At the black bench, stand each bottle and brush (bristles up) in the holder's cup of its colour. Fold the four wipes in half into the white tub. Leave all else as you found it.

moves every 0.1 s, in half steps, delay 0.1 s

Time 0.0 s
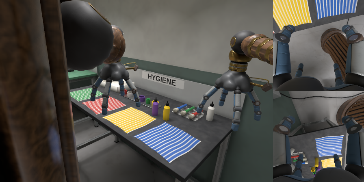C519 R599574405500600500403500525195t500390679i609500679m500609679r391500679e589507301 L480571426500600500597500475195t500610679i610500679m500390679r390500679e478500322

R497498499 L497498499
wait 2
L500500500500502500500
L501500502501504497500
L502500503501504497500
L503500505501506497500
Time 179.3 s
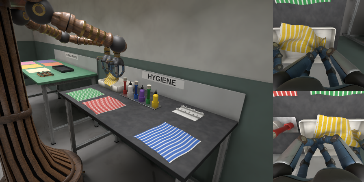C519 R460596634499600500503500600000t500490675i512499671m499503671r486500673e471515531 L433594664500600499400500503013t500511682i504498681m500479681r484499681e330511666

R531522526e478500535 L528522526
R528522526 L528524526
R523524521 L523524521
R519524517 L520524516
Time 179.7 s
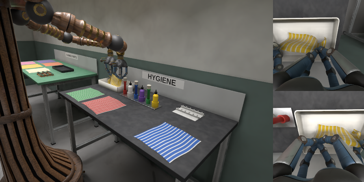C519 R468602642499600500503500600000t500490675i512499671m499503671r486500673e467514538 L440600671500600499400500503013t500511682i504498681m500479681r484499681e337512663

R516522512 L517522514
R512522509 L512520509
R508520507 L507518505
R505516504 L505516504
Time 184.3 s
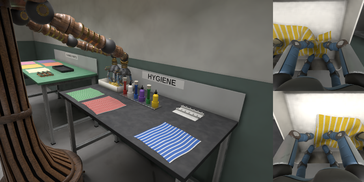C519 R476623650500600500503500600050t500465679i534500679m500535679r465500679e452521552 L448622679500600500400500503050t500535679i535500679m500465679r466500679e351520652

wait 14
R497490495 L499490498
R497482495 L497482499
R500472496 L497474499
R500466496e507480505 L496466497e506482506
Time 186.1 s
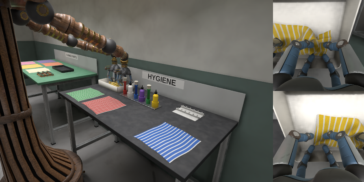C519 R476621649500600500503500600050t500465679i534500679m500535679r465500679e453520551 L448619680500600500400500503050t500535679i535500679m500465679r466500679e351519653

R498458492 L494458494e501478511
R494450490 L492452493
R490450485 L487450489
R485454481 L481454483
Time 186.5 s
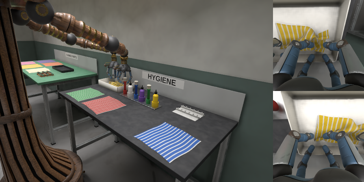C519 R475611648500600501503499600050t500465679i534500679m500535679r465500679e459516547 L447610679500600500400500503050t500535679i535500679m500465679r466500679e347515657

R480458477 L478456480
R477460476 L477458479
R480462477 L478462480e484486513
R483466477 L480468481e488486511
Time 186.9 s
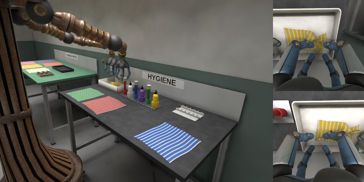C519 R471602644500600501503499600050t500465679i534500679m500535679r465500679e465514540 L442601675501600500400501503050t500535679i535500679m500465679r466500679e340513662

R485470481 L482472485
R489474483 L483474486
R490478485 L487478489
R490482487e504490500 L488482491
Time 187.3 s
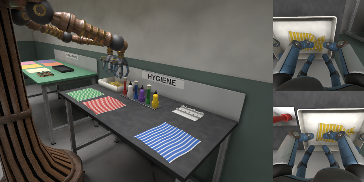C519 R468596640500600501503499600050t500465679i534500679m500535679r465500679e469513536 L439595672500600500400500503050t500535679i535500679m500465679r466500679e335510665

R492486490 L491486491
R495490491 L493490492
L497494495
R498498497
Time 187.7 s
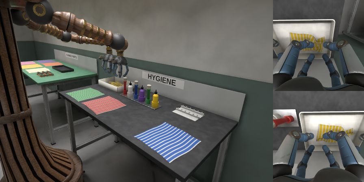C519 R467594639500600501503499600050t500465679i534500679m500535679r465500679e470512534 L437593671500600500400500503050t500535679i535500679m500465679r466500679e333509666

hold
hold
L500504500
L504510503
L507518505
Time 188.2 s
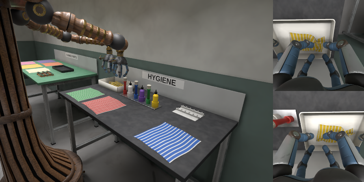C519 R467594639500600500503500600050t500465679i534500679m500535679r465500679e470512534 L438594671500600500400500503050t500535679i535500679m500465679r466500679e333509666

L511522508
L514530508
L516534512
L516538512
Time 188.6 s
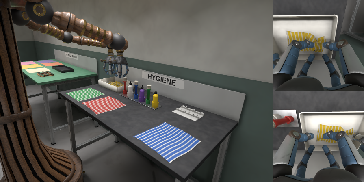C519 R467594639500600500503500600050t500465679i534500679m500535679r465500679e470512534 L440600673500600500400500503050t500535679i535500679m500465679r466500679e337512664

L516538512502498499500e534510479
L514538508e536510478
L511538508e533514477
L506540503e530518479
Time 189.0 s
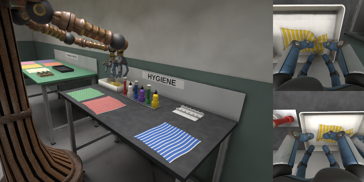C519 R467594639500600500503500600050t500465679i534500679m500535679r465500679e470512534 L444609676500600500400500502050t500535679i535500679m500465679r466500679e342514660

L502536503
L500532500
L499528498
L499526498
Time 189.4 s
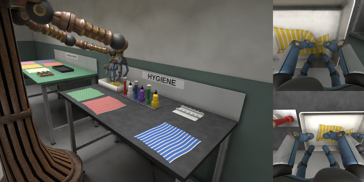C519 R467594639500600500503500600050t500465679i534500679m500535679r465500679e470512534 L445617677500600500400500502050t500535679i535500679m500465679r466500679e346518657

L497522499
L498518497
L498514497
L498510497
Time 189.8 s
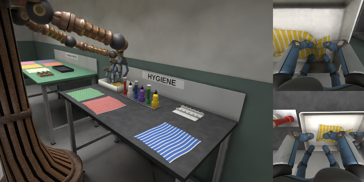C519 R467594639500600500503500600050t500465679i534500679m500535679r465500679e470512534 L445622677500600500400500502050t500535679i535500679m500465679r466500679e347521655

L499506498t500499499
L499502498i500500499
Lm500499500
hold
hold
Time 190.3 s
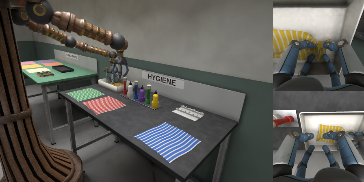C519 R467594639500600500503500600050t500465679i534500679m500535679r465500679e470512534 L445623677500600500400500502049t500534678i534500678m500466678r466500679e347521654

L497500499t500507501i507500501m500492501r494500500
L496500500t500515501i515500501m500485501r488500500
L495500498t500517500i518500500m500482500r488500500
L495500498t500514499i515500499m500483500
L495500498t500509500i511500500m500488501r496500500
